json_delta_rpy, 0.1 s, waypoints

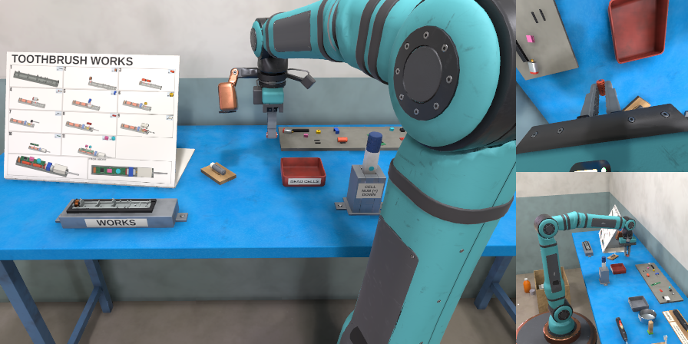R 553 143 83, 0 -1 -100, -100 -2 0, 13. Camera -250 168 460, 85 1 -53, 1 -100 0

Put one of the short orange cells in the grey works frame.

{"arm": {"position": {"x": -50.0, "y": 74.8, "z": -0.6}, "rotation": {"roll": 0.3, "pitch": 0.1, "yaw": 0.0}, "grip": 0.00}}
